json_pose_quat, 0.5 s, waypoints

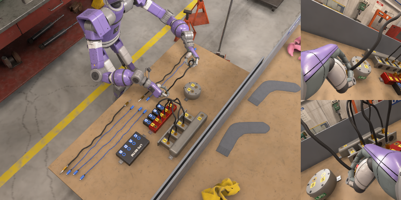R 636 -158 100, 46 69 -55, 83 -56 0, 0, tips 18 38 105, 19 56 107, 7 45 63, -10 44 56. L 624 84 110, 14 -83 -54, -99 -17 0, 0, tips 18 -37 105, 19 -56 107, 6 -45 62, -10 -43 56. Base. Camera 1249 -1030 1639, -36 41 -84, 77 63 -3
{"right": {"position": [0.636, -0.158, 0.100], "rotation": [0.224, -0.779, -0.412, -0.417], "gripper": 0.000, "thumb": [0.018, 0.038, 0.105], "index": [0.019, 0.056, 0.107], "middle": [0.007, 0.045, 0.063], "ring": [-0.010, 0.044, 0.056]}, "left": {"position": [0.624, 0.084, 0.110], "rotation": [0.312, 0.670, -0.566, 0.366], "gripper": 0.000, "thumb": [0.018, -0.037, 0.105], "index": [0.019, -0.056, 0.107], "middle": [0.006, -0.045, 0.062], "ring": [-0.010, -0.043, 0.056]}, "base": [0.000, 0.000, 0.000]}

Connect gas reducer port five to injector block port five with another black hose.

{"right": {"position": [0.710, -0.157, 0.107], "rotation": [0.176, -0.803, -0.287, -0.492], "thumb": [0.022, 0.065, 0.085], "index": [0.026, 0.030, 0.086]}, "left": {"position": [0.703, -0.005, 0.123], "rotation": [0.326, 0.666, -0.530, 0.412], "thumb": [0.022, -0.064, 0.086], "index": [0.025, -0.030, 0.087], "middle": [0.006, -0.045, 0.063], "ring": [-0.010, -0.042, 0.056]}}
